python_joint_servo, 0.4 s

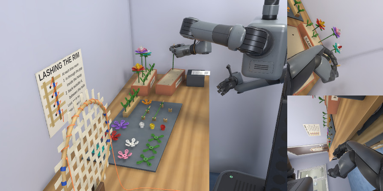R joints -43 15 -10 111 -75 83 -160, 217 -57 941, -34 83 44, 64 55 -53, 50, tips 17 13 124, 27 79 125, 6 80 125, -16 80 121. L joints 100 10 -92 85 -160 85 37, 597 -198 1088, 79 -61 2, -57 -74 36, 0, tips 17 -37 107, 24 -50 110, 6 -45 64, -14 -43 56. Torso joints 681. Base. Camera -25 1328 1491, 45 -79 -41, -88 -47 -5
right.servo_j([-0.758, 0.268, -0.176, 1.940, -1.314, 1.440, -2.792])
right.gripper.move(0.050)
right.move_thumb(0.017, 0.013, 0.124)
right.move_index(0.027, 0.079, 0.125)
right.move_middle(0.006, 0.080, 0.125)
right.move_ring(-0.016, 0.080, 0.121)
left.servo_j([1.742, 0.180, -1.605, 1.481, -2.788, 1.488, 0.643])
left.gripper.move(0.000)
left.move_thumb(0.017, -0.037, 0.107)
left.move_index(0.024, -0.050, 0.110)
left.move_middle(0.006, -0.045, 0.064)
left.move_ring(-0.014, -0.043, 0.056)
torso.move(0.681)
base.move(0.000, 0.000, 0.000)

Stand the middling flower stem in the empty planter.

right.servo_j([-0.757, 0.268, -0.176, 1.939, -1.314, 1.441, -2.793])
right.move_middle(0.006, 0.081, 0.125)
left.servo_j([1.745, 0.174, -1.632, 1.479, -2.782, 1.473, 0.703])
left.move_thumb(0.019, -0.044, 0.104)
left.move_index(0.023, -0.043, 0.104)
left.move_ring(-0.013, -0.042, 0.056)
